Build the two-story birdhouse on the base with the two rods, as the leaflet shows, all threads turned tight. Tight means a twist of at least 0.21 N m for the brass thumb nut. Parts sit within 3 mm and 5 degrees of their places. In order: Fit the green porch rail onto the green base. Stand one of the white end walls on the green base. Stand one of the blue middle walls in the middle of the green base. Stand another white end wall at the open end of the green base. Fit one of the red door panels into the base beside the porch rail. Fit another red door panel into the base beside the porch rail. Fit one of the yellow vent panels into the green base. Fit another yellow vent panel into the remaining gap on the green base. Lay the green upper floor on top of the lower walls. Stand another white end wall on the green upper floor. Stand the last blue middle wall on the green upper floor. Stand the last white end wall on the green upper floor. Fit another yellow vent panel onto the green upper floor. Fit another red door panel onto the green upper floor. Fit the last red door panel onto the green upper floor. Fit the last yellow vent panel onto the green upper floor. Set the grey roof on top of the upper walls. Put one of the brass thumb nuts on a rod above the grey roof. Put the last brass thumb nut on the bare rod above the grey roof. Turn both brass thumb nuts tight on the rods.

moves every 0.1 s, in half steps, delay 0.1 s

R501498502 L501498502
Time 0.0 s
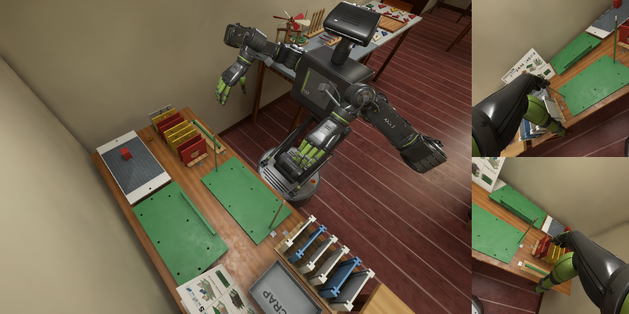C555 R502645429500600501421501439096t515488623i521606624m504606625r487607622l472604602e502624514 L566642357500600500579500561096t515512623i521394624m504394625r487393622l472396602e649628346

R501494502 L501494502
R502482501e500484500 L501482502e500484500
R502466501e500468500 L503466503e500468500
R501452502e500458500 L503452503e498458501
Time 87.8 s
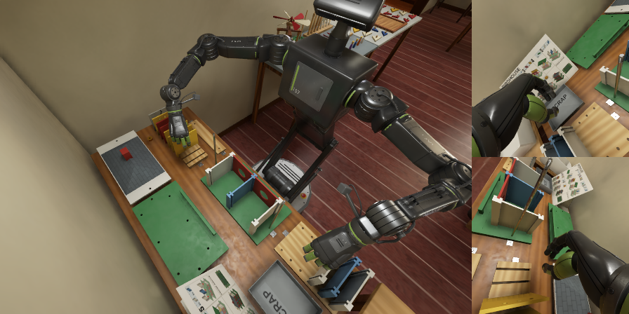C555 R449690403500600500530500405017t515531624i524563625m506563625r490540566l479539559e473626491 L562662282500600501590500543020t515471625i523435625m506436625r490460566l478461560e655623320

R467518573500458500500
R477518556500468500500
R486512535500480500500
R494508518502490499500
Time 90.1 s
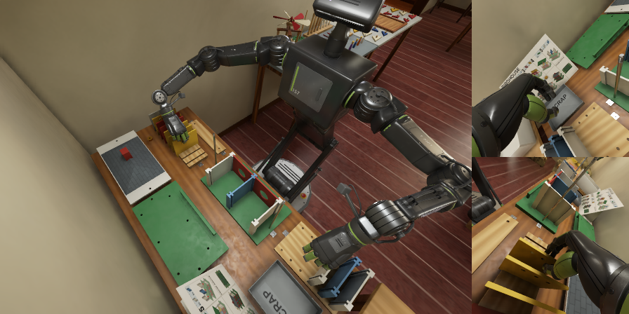C555 R440708422502600499565498424017t515531624i524563625m506563625r490540566l479539559e474637485 L562662282500600501590500543020t515471625i523435625m506436625r490460566l478461560e654624320

hold
Rt500505500i500495500m500495500
hold
Rt500505500i500495500m500494500
Rt500505500i500494500m500494500
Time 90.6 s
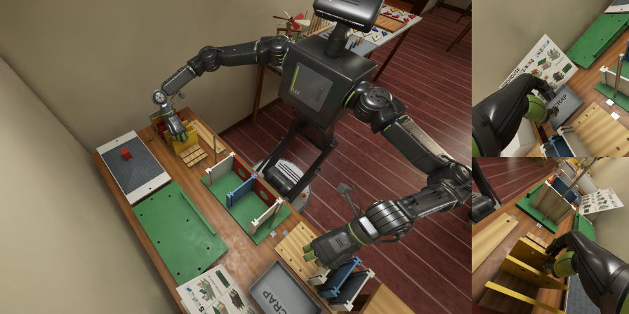C555 R440708422502600499565498424010t515534625i524559626m506560626r490540566l479539559e474637485 L562662282500600501590500543020t515471625i523435625m506436625r490460566l478461560e654624320

Rt500505500i500495500m500494500
Rt500503500i500494500m500497500
Rt500505498i499498499m500498498
Rt501510496i498496498m500496497r500500498l500500498
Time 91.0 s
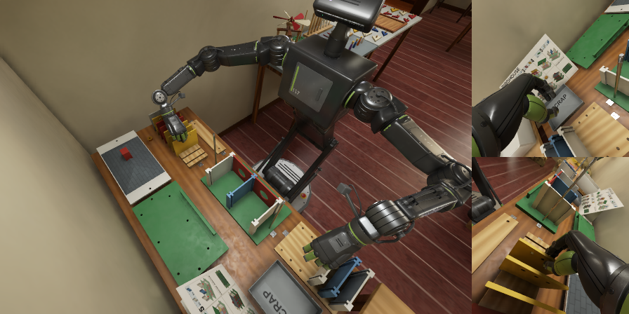C555 R440708422502600499565498424003t515537625i525554626m506555626r490540566l479539559e474637485 L562662282500600501590500543020t515471625i523435625m506436625r490460566l478461560e654624320

Rt502516494i498495497m499494496r500500497
Ri498494497m499493497r500500497l501500497
Ri499493497r500500497
Rr500500497l501500498
Rr500500497l500500498
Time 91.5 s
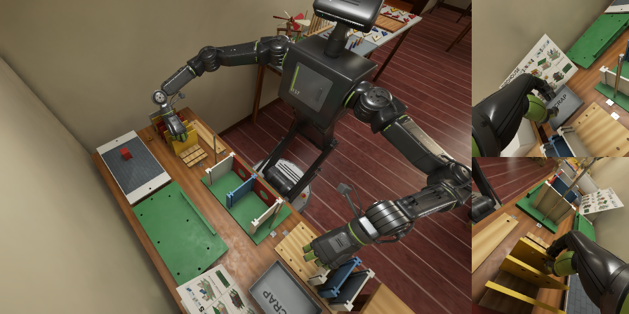C555 R440708422502600499565498424001t515539624i523554625m506555625r490540562l479540556e474637485 L562662282500600501590500543020t515471625i523435625m506436625r490460566l478461560e654624320

hold
Rr500500497l500500498
R502490501
R502476501r500501498l500501498e497482503
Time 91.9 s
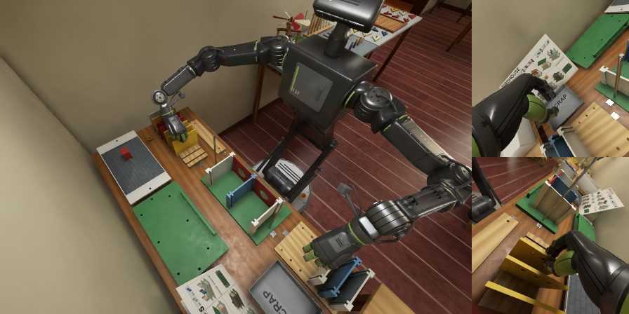C555 R440708422502600499565498424001t515539624i524554625m506555625r490540559l479540554e474637485 L562662282500600501590500543020t515471625i523435625m506436625r490460566l478461560e654624320

R501460502
R501448502
R504446501m500492496r499501499l500501499
R504454499500502500500
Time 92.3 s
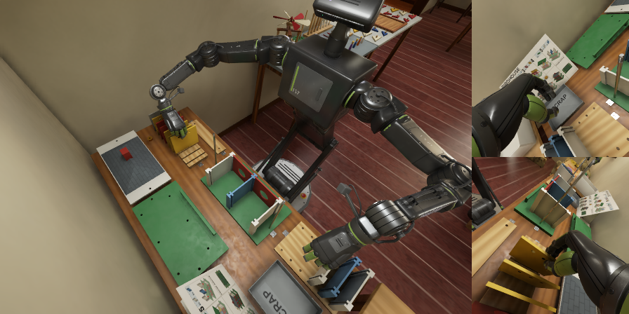C555 R440699422501600499565498424001t515538624i524554625m506554625r491541558l479541552e473632487 L562662282500600501590500543020t515471625i523435625m506436625r490460566l478461560e655624320

R507458488500508500500
R516456465498518499500m499494497r500501499
R524450442496530499500
R534442425496540499500e501472512
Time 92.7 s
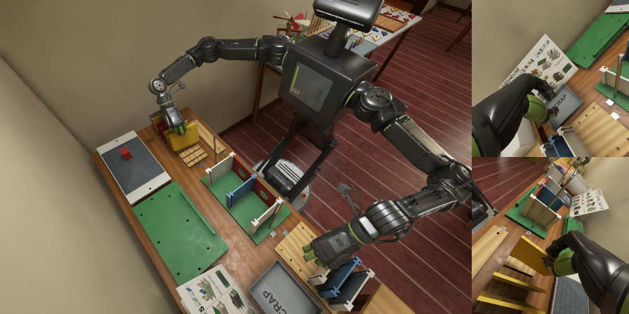C555 R442690417502600498557497418001t515538624i524554625m506554625r490542556l478541551e473629490 L562662283500600501590500543020t515471625i523435625m506436625r490460566l478461560e654624320

R542436415496546499500e500466506
R545438412494546500500e497466497
R549444413492544500500
R553448418492540500500
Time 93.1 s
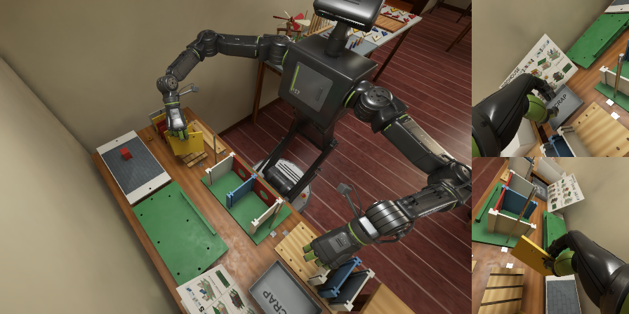C555 R450677398500600494528495404001t515538624i524554625m505554625r490542556l478541551e473622491 L562663282500600501590500543020t515471625i523435625m506436625r490460566l478461560e655624320

R560450422490536501500
R567458426490532501500e497462472
R575466431488524501500e499460463 Le496500499
R582474433486518502500e499466457
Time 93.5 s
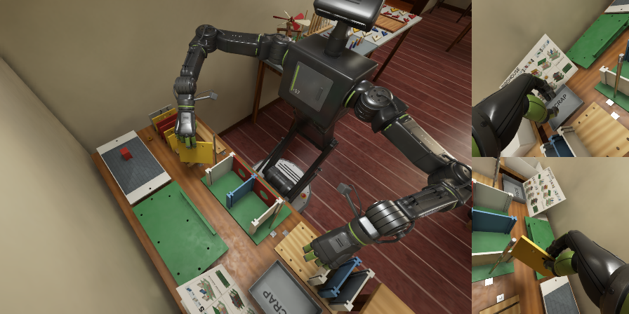C555 R463667380497599488503488401001t515538624i524554625m505554625r490542556l478541551e472615487 L562662282500600501590500543020t515471625i523435625m506436625r490460566l478461560e654623320

R587486436485514500500
R588486435484512500500
R589494437484514500500
R590498441484520502500
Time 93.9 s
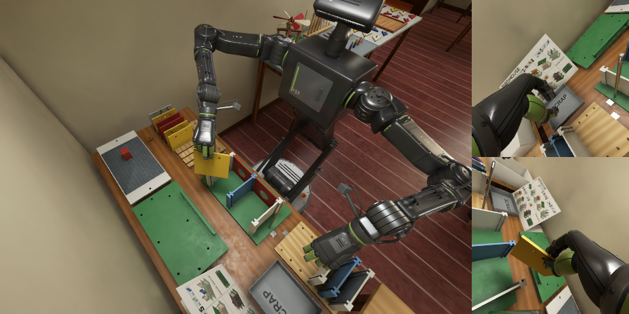C555 R482665365494597478494477403001t515538624i524554625m505554625r490542556l478541551e472610476 L562662282500600501590500543020t515471625i523435625m506436625r490460566l478461560e654624320

R590502443482528503500
R591502445480540503500
R592502449479548506500e532556380
R589500452480554509500e551546363
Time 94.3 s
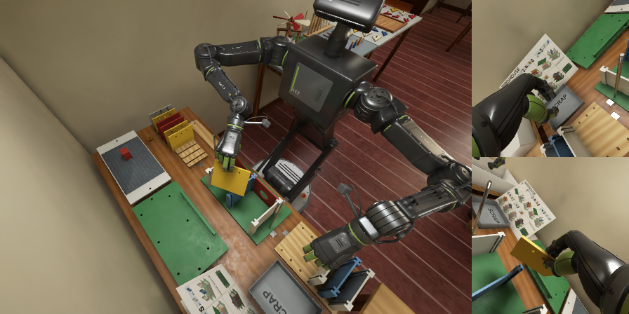C555 R502666352485594468472465411001t515538624i524554625m505554625r490542556l478541551e473620459 L562662282500600501590500543020t515471625i523435625m506436625r490460566l478461560e654624320

R582502458482554509500e572538357
R571506465486552510500e583532368
R557504473490544509500
R541508483492534508500
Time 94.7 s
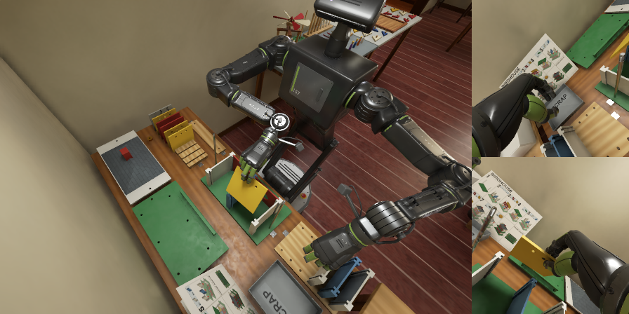C555 R518666342466588466444452432001t515538624i524554625m505554625r490542556l478541551e487629430 L563663282500600501590500543020t515471625i523435625m506436625r490460566l478461560e654624320

R527506491495522505500e552534455
R512504497499512502500e530532480
R504502501501506502500e516522492
R501500502e511516495
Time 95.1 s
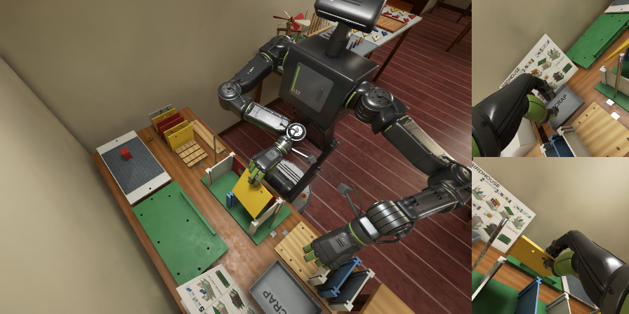C555 R523668340459586469437449442001t515538624i524554625m505554625r490542556l478541551e498635419 L562662282500600501590500543020t515471625i523435625m506436625r490460566l478461560e654624320

Re506514498
R501500502498500501500
Ri498492497r500501499
hold
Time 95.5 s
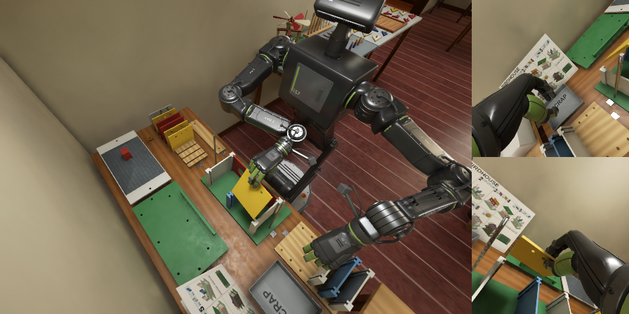C555 R523668340458585469436448443001t515538624i524554625m505554625r490542556l478541551e499638419 L562662282500600501590500543020t515471625i523435625m506436625r490460566l478461560e654624320

hold
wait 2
R500496506
hold
hold
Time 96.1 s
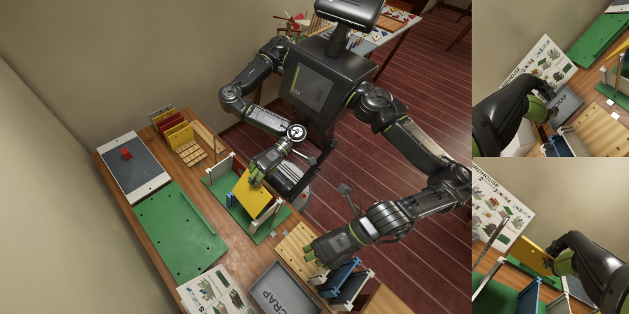C555 R523668340458585469437448443001t515538624i524554625m505554625r490543556l478541551e499638419 L562662282500600501590500543020t515471625i523435625m506436625r490460566l478461560e654624320

hold
R494506500506496498500
R491512496509492496500
R491512496509492496500
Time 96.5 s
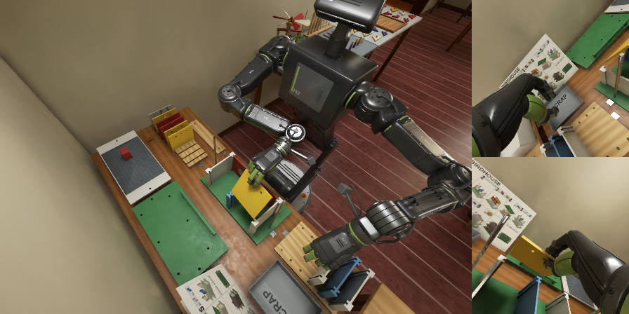C555 R523669340459586470437449441001t515538624i524554625m505554625r490543556l478541551e498638419 L562662282500600501590500543020t515471625i523435625m506436625r490460566l478461560e654624320

R491508498507494496500
R494504502505496497500
R499500502
hold
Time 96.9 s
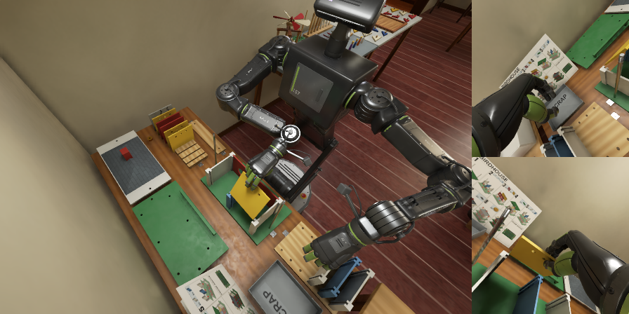C555 R521671339463589474438455435001t515538624i524554625m505554625r490543556l478541551e497638421 L562662282500600501590500543020t515471625i523435625m506436625r490460566l478461560e654624320

hold
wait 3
R500504500
R499512496501500502500
R499512498
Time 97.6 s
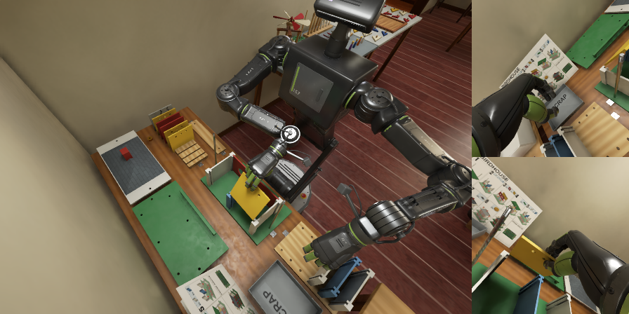C555 R521672339463589474438455435001t515538624i524554625m505554625r490543556l478541551e497639421 L562662282500600501590500543020t515471625i523435625m506436625r490460566l478461560e654624320

R502508501500498500500
R503504505501496502500
R503502505501494502500
R504500501e506508498
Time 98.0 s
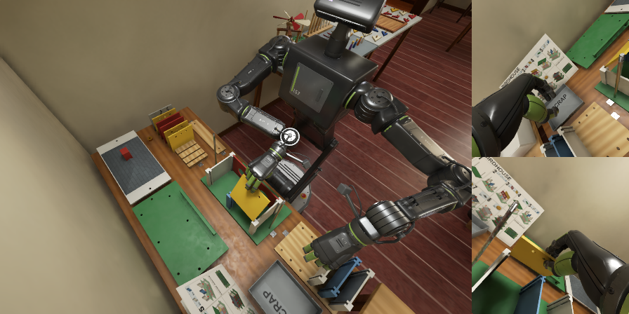C555 R521674338462589474440455434001t515538624i524554625m505554625r490543556l478541551e497640421 L562662282500600501590500543020t515471625i523435625m506436625r490460566l478461560e654624320

R505500497500498500500t501515495i497492497m501495498
R504500499499498498500
R499500504497498497500
R496502509495500495500
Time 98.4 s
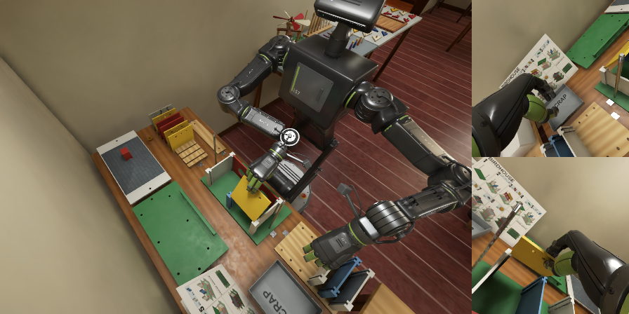C555 R522675338463589473441455432001t514539624i523554625m507554625r490543556l478541551e498641421 L562662282500600501590500543020t515471625i523435625m506436625r490460566l478461560e654624320

R494502510494502493500
R496502509494504493500
R498500507498506494500
R494496502504504491500
